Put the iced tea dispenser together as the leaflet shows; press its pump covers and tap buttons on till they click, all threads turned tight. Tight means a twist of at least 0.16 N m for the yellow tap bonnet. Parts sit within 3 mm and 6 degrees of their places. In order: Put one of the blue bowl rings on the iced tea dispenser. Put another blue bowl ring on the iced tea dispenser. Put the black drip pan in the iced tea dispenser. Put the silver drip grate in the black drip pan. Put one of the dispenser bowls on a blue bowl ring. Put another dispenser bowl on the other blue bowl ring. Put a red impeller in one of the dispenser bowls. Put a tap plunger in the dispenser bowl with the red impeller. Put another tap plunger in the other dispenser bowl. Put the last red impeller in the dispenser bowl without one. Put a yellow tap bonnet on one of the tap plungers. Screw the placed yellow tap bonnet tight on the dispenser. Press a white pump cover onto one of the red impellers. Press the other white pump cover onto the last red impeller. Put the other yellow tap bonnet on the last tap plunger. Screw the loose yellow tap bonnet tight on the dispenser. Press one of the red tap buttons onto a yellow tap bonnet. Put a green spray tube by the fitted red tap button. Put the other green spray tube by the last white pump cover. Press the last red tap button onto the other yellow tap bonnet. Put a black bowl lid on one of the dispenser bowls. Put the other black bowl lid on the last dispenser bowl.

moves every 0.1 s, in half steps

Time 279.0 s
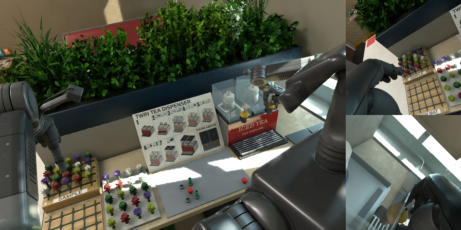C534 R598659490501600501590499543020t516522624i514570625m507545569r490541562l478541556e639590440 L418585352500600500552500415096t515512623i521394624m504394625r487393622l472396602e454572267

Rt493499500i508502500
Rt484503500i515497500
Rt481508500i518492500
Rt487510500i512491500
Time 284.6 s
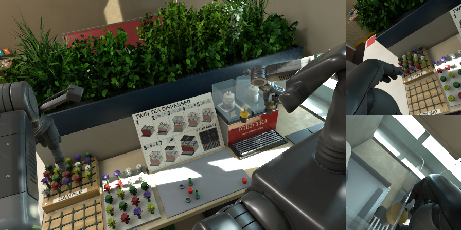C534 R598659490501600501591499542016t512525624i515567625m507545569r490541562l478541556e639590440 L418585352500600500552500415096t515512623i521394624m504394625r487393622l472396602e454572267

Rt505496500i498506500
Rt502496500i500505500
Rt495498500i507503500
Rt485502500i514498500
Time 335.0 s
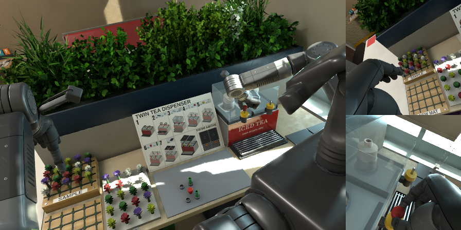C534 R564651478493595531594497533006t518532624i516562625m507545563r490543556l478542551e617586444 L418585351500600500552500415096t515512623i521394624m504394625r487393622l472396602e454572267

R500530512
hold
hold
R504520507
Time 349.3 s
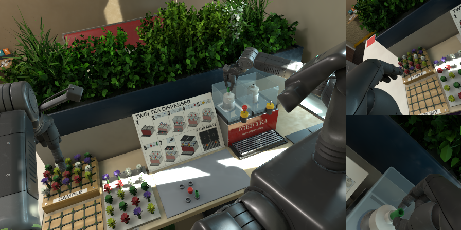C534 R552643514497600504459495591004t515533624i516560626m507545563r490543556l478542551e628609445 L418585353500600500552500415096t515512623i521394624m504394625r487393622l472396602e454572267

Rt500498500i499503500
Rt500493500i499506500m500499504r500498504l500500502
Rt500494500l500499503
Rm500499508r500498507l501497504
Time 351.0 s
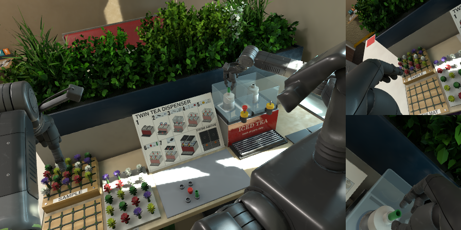C534 R552640514497600504459495591013t515527624i515567626m506543574r490540566l478539559e627608445 L418585353500600500552500415096t515512623i521394624m504394625r487393622l472396602e454572267

R495462487e498478500
R485464468
R477468448
R464478426500502500500
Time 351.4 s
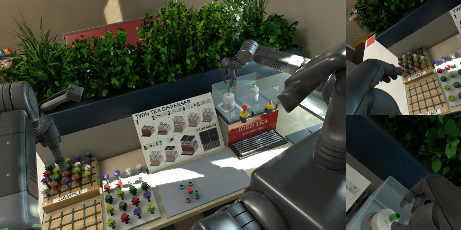C534 R549633508497600504459495591015t515525624i515568626m506543574r490540566l478539559e627604445 L418585353500600500552500415096t515512623i521394624m504394625r487393622l472396602e454572267

R457490409
R451502400500502500500
R453512399e484500503
R453522401498502500500e478500502
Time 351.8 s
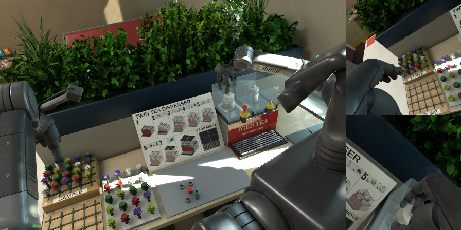C534 R541633492497600505460494592015t515525624i515568626m506543574r490540566l478539559e626604445 L418585352500600500552500415096t515512623i521394624m504394625r487393622l472396602e454572267

R453528401498502500500e470502504
R454530403498502500500
R456540405
R456536405500502500500
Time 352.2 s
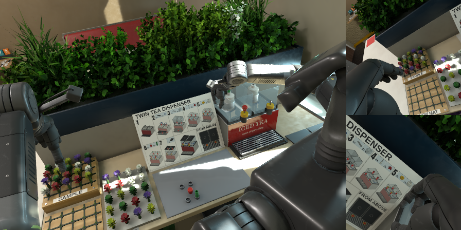C534 R530639470497600504462495592015t515525624i515568626m506543574r490540566l478539559e620606446 L418585352500600500552500415096t515512623i521394624m504394625r487393622l472396602e454572266

R459542406500502498500
R459546408498502498500
R457548409e436518499
R459552410498502500500e434520495
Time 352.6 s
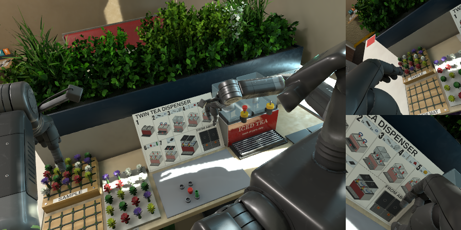C534 R522647454498600504463496593015t515525624i515568626m506543574r490540566l478539559e608610446 L418585352500600500552500415096t515512623i521394624m504394625r487393622l472396602e454572266

R462552412e431522492
R460554412500502500500
R460558412
R460560414500502500500
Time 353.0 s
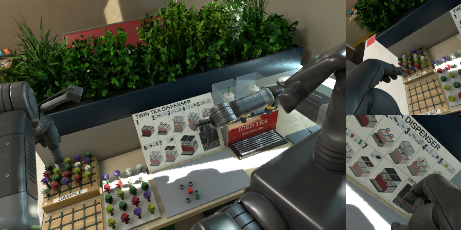C534 R512660434498600504464496593015t515525624i515568626m506543574r490540566l478539559e594616444 L418585352500600500552500415096t515512623i521394624m504394625r487393622l472396602e454572267

R462562416
R465564419498502500500
R466568421498502500500e429542461
R466574425e432544457
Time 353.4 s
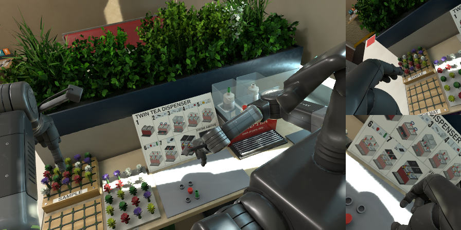C534 R506671419499600503465496594015t515525624i515568626m506543574r490540566l478539559e579625438 L418585352500600500552500415096t515512623i521394624m504394625r487393622l472396602e454572267

R469578429500502500500e439546453
R476576444
R483570458
R491560477
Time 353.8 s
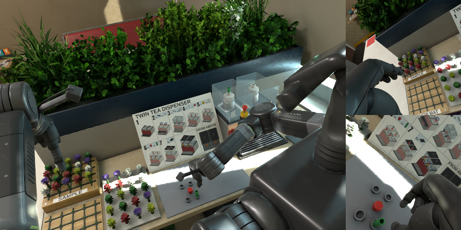C534 R499689405499600503466496594015t515525624i515568626m506543574r490540566l478539559e570634430 L418585352500600500552500415096t515512623i521394624m504394625r487393622l472396602e454572267

R498542492
R502520500
hold
R502500502
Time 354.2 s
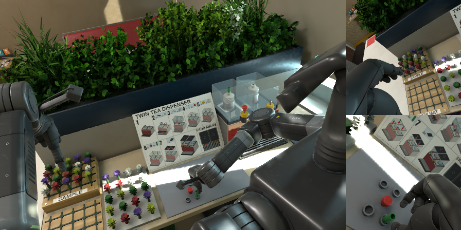C534 R498694404499600503466497594015t515525624i515568626m506543574r490540566l478539559e570637428 L418585352500600500552500415096t515512623i521394624m504394625r487393622l472396602e454572267

hold
hold
R502514502500502500500
R502530502
R502536502e496514493
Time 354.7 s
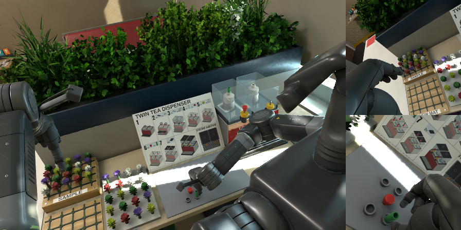C534 R499697404499600503467496594015t515525624i515568626m506543574r490540566l478539559e570639427 L418585352500600500552500415096t515512623i521394624m504394625r487393622l472396602e454572267

R502532500e497510495
R502518502
R502506500
hold
Rt500503500i500495500
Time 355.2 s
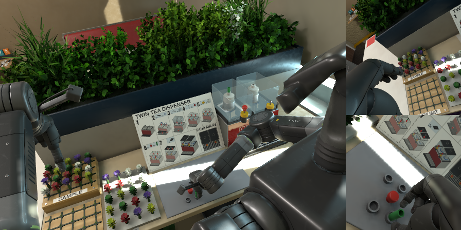C534 R499702404499600503467497594015t515525624i515568626m506543574r490540566l478539559e570640427 L418585352500600500552500415096t515512623i521394624m504394625r487393622l472396602e454572267

Rt500506500i501493500
Ri501493500
Rt500505500i501493500
Rt500504500i501493500
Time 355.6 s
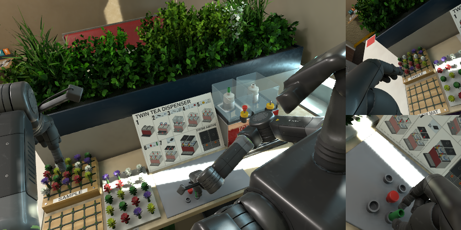C534 R499702404499600503467497594006t515531624i516560626m506543574r490540566l478539559e570640426 L418585352500600500552500415096t515512623i521394624m504394625r487393622l472396602e454572267

Rt500504500i501493500
Rt500501500i500496499
Rt500505498i500494497
Rt501510497i501490496m500500497r500500497l501500497
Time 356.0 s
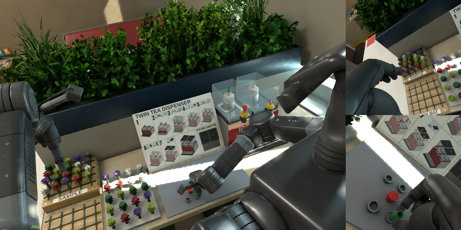C534 R499702404499600503467497594003t515531625i516556626m506543574r490540566l478539559e570640426 L418585352500600500552500415096t515512623i521394624m504394625r487393622l472396602e454572267

Rt501512496i502490496
Ri502489497m500500497r500500497
Rt501511497i502489496m500500497r500500497l501501497
R502500502m500500497
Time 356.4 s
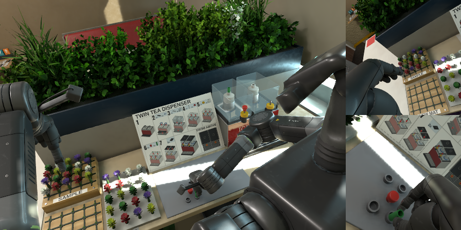C534 R499702404499600503467497594001t515533624i516556626m506543570r490540562l479539556e570640427 L418585352500600500552500415096t515512623i521394624m504394625r487393622l472396602e454572267

Ri502488495m500500497r500500497
Rt501512497m500500497r500500497l500500498
Rm500500497l500500498
Ri501489496m500500497r500501497l500500498
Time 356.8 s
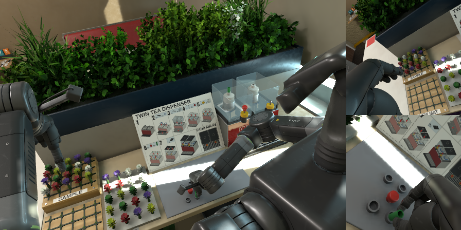C534 R499702404499600503467497594001t515533624i517556625m506543567r490540559l479540554e570640427 L418585352500600500552500415096t515512623i521394624m504394625r487393622l472396602e454572267

hold
R500488502m500501498l500501499
R502470502
R508446509i502488496m500501498r499501499l500501499
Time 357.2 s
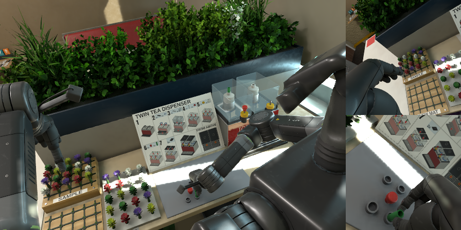C534 R499700405499600503467497594002t515533624i516556626m506544564r490541557l479541552e570640427 L418585352500600500552500415096t515512623i521394624m504394625r487393622l472396602e454572267

R518424519
R529412533500498500500e526450538
R538406547r500502499l500501500e540442545
R546408556e552442547
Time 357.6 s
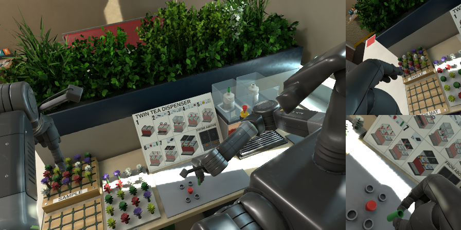C534 R503684410499600503466496594002t515533624i516556626m506545563r490542556l478541551e575631434 L418585352500600500552500415096t515512623i521394624m504394625r487393622l472396602e454572267

R551410561e562446545
R554416565500498500500e570448541
R555420568e575450536
R555424570500498498500e580452531
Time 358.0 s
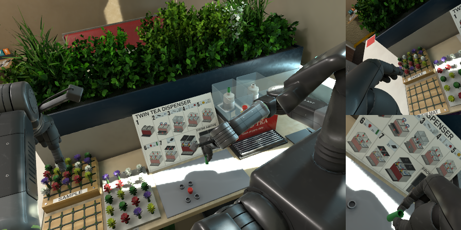C534 R514667423498600503465496594002t515533624i516556626m506545563r490543556l478542551e589620442 L418585352500600500552500415096t515512623i521394624m504394625r487393622l472396602e454572267

R557424572e580454524
R560428574500498500500e590458521
R560432576500498500500e591460514
R561434577
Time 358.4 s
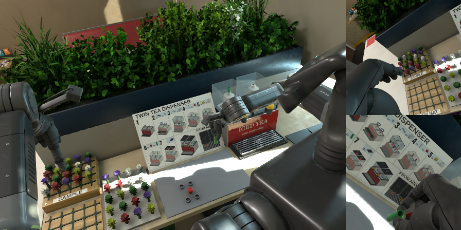C534 R525653438499600503464497593002t515533624i516556626m506545563r490543556l478542551e607612446 L418585352500600500552500415096t515512623i521394624m504394625r487393622l472396602e454572267

R561436579
R561440581500498500500
R561442581
R564444583
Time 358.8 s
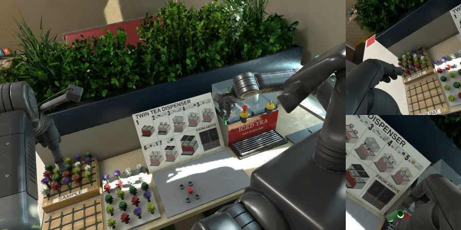C534 R537640453499600503463497593002t515533624i516556626m506545563r490543556l478542551e624607446 L418585352500600500552500415096t515512623i521394624m504394625r487393622l472396602e454572267

R564448585e569480486
R564452585500498500500e566480485
R567454588e560482482
R567460588
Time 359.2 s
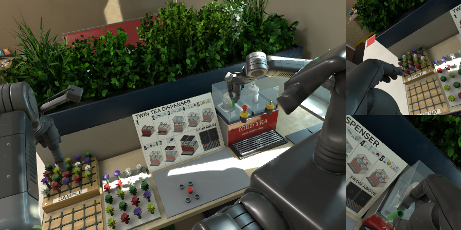C534 R548632468499600503462497593002t515533624i516556626m506545563r490543556l478542551e637603443 L418585352500600500552500415096t515512623i521394624m504394625r487393622l472396602e454573267

R565460591
R566472593500498500500
R566474595
R566480595502498500500
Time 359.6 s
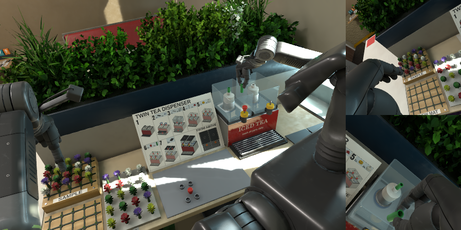C534 R561625486499600502461497592002t515533624i516556626m506545563r490543556l478542551e644602440 L418585352500600500552500415096t515512623i521394624m504394625r487393622l472396602e454572266

R566488595
R565498597502498500500
R563508599e500498502
R560522596
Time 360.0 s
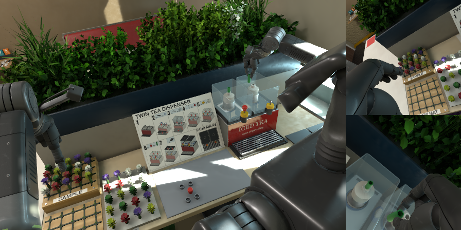C534 R576624508499600503460497592002t515533624i516556626m506545563r490543556l478542551e645603439 L418585352500600500552500415096t515512623i521394624m504394625r487393622l472396602e454572266

R555534591
R547544578500498500500
R533548563
R521546541
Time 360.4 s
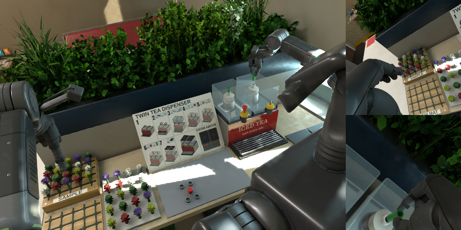C534 R585632524499600502459497591002t515533624i516556626m506545563r490543556l478542551e642605441 L418585353500600500552500415096t515512623i521394624m504394625r487393622l472396602e454572267

R510540520
R503526505
hold
hold
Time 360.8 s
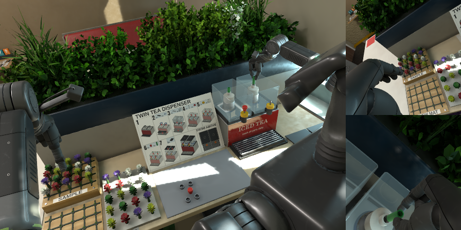C534 R587638527499600503459497591002t515533624i516556626m506545563r490543556l478542551e641607441 L418585353500600500552500415096t515512623i521394624m504394625r487393622l472396602e454572267

hold
hold
hold
R500500498
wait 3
R500498498498500500500
R500498498495498503500
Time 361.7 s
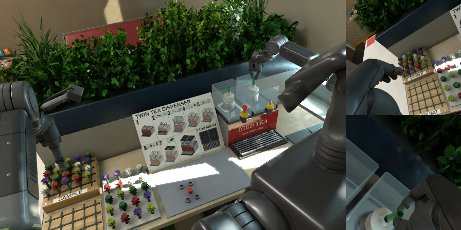C534 R587638527499600502459497591002t515533624i516556626m506545563r490543556l478542551e641607441 L418585353500600500552500415096t515512623i521394624m504394625r487393622l472396602e454572267

R500500498
R500504498
R500508498
R502508500
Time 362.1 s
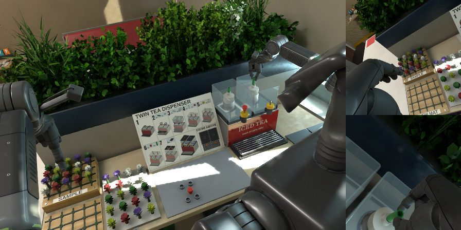C534 R586639526497600500458499591002t515533624i516556626m506545563r490543556l478542551e641608441 L418585353500600500552500415096t515512623i521394624m504394625r487393622l472396602e454572267

R502506500
R502506500
R500508498
R500510498
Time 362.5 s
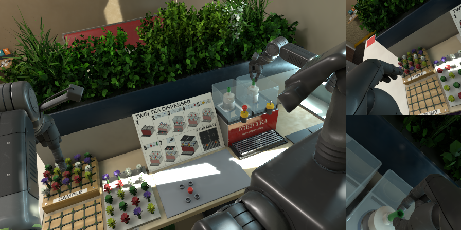C534 R586641526497600500459499591002t515533624i516556626m506545563r490543556l478542551e641608441 L418585353500600500552500415096t515512623i521394624m504394625r487393622l472396602e454572267

R500510500
R502510500
R502508500
hold
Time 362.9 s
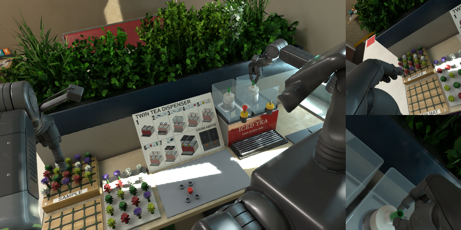C534 R586643526497600500458499591002t515533624i516556626m506545563r490543556l478542551e642609441 L418585353500600500552500415096t515512623i521394624m504394625r487393622l472396602e454572267

hold
hold
Rt501506498i501494498
Rt500501500i500499500
Rt500499500i500501500
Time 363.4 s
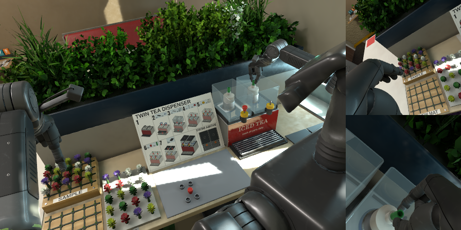C534 R586643526497600500458499591003t515532625i516557626m506545563r490543556l478542551e642609441 L418585353500600500552500415096t515512623i521394624m504394625r487393622l472396602e454572267

Rt500498500i500502500
Rt500498500i500502500
Rt500497500i499503500
Rt500494500i499509500m500499504r500498504l501498502
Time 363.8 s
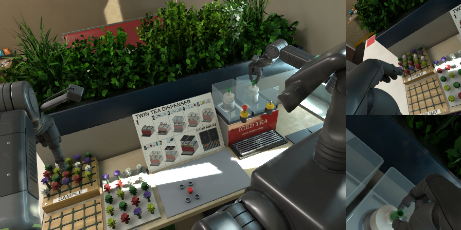C534 R586643526497600500458499591007t515529625i516560626m506545563r490543556l478542551e642609441 L418585353500600500552500415096t515512623i521394624m504394625r487393622l472396602e454572267

Rt500496500r500499504l500499503
Rt500498500m500499508r500498507l501498505
Rr500500504l500499503
Rr500500504
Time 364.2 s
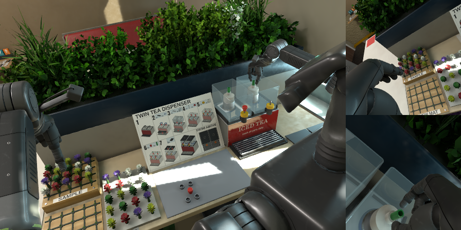C534 R586643526497600500458499591014t515526625i515568626m506543571r490541562l478540556e642609441 L418585353500600500552500415096t515512623i521394624m504394625r487393622l472396602e454572267

Ri500499499m500500502r500500502l500500502
Rm500500502r500500502
Rm500500502r500500502
Rm500500502l500500502
Rr500499501
Rr500499501
Rl501499501
hold
R500496498
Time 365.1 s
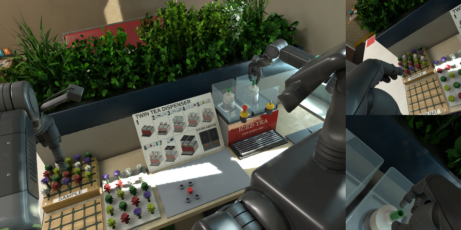C534 R586643526497600500458499591013t515526625i515567625m507543574r490540566l479539560e642609441 L418585353500600500552500415096t515512623i521394624m504394625r487393622l472396602e454572267

R500480498
R500462498t500497500i500503500
R495450495t500494500i500507500
R489450484498502500500i500506500
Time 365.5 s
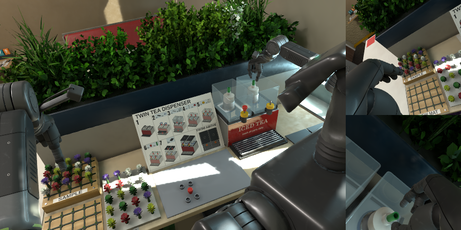C534 R586637526497600500459499591017t515524625i515570625m507543574r490540566l479539560e641607441 L418585353500600500552500415096t515512623i521394624m504394625r487393622l472396602e454572267

R472450465498504502500e504478499
R457452448499504504500e509482496
R443462430499504504500e511484496
R432472418499504504500
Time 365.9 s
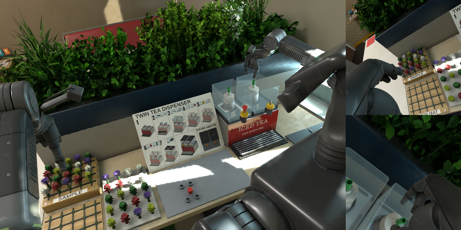C534 R579629519495600500461498592022t515521625i515573625m507543574r490540566l479539560e642604441 L418585353500600500552500415096t515512623i521394624m504394625r487393622l472396602e454572267

R429486410497504507500
R426496409497504507500
R429508410497506507500
R427514411
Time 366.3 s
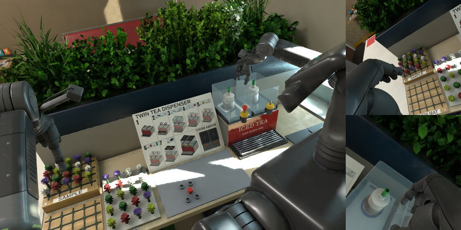C534 R563627499491600499464497593022t515521625i515573625m507543574r490540566l479539560e642604441 L418585352500600500552500415096t515512623i521394624m504394625r487393622l472396602e454572267

R429522410497504505500
R429526410497504507500e473504509
R431530412497506507500e471504510
R433532414497506507500e464506511
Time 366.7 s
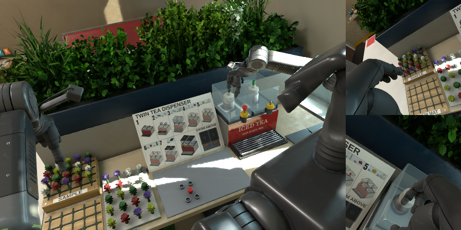C534 R548632481487599499467497595022t515521625i515573625m507543574r490540566l479539560e638605442 L418585352500600500552500415096t515512623i521394624m504394625r487393622l472396602e454572267

R432538414497504507500
R434540415499504506500
R436546417499504504500
R436548415497504505500
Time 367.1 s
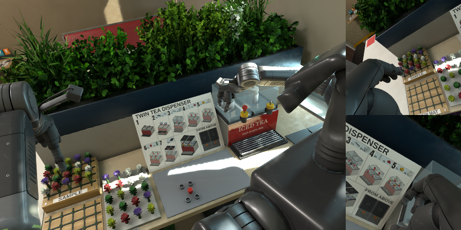C534 R535641464484599498471497596022t515521625i515573625m507543574r490540566l479539560e628609445 L418585352500600500552500415096t515512623i521394624m504394625r487393622l472396602e454572267

R436550417497504507500e430522508
R437550419497506507500e430522506
R439554421499506506500
R441558422499504504500
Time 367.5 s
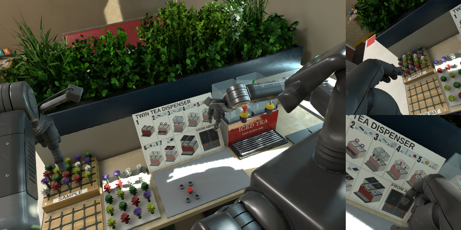C534 R521651448479598498474497597022t515521625i515573625m507543574r490540566l479539560e614614446 L418585352500600500552500415096t515512623i521394624m504394625r487393622l472396602e454572267

R441562422499504504500
R441562422497504507500
R442564424497506507500e418544480
R446568425499506506500e421544475
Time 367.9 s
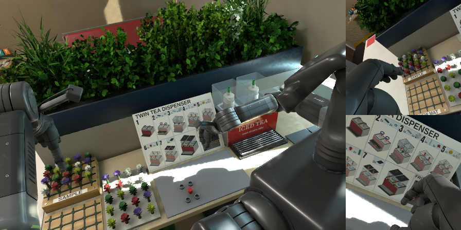C534 R509664432476597497477497597022t515521625i515573625m507543574r490540566l479539560e598623444 L418585352500600500552500415096t515512623i521394624m504394625r487393622l472396602e454572267

R447572429499504506500e425544470
R449576431499504506500
R452580436499504506500
R457584439499504506500
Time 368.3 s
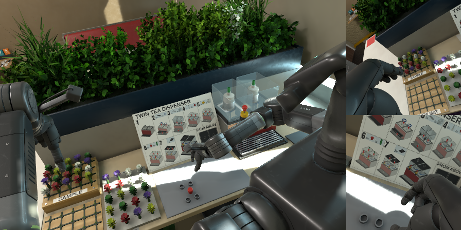C534 R498679418472596498481497598022t515521625i515573625m507543574r490540566l479539560e583633437 L418585352500600500552500415096t515512623i521394624m504394625r487393622l472396602e454572267

R466584452497504505500e457552458
R476580464497504505500e470544463
R488562482
R496544493500502502500
